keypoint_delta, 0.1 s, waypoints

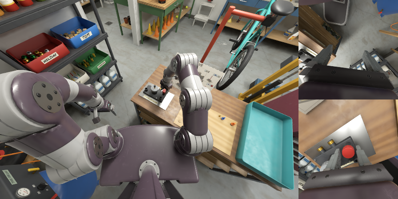R 137 756 502, 0 100 -1, 61 0 -80, 48. L -256 575 221, 0 100 0, -100 0 -3, 94. Base. Camera 855, 0 88 48, 100 0 0

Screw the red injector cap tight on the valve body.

R500501500479499472522499528 L500500500500500500500500500 B500500500
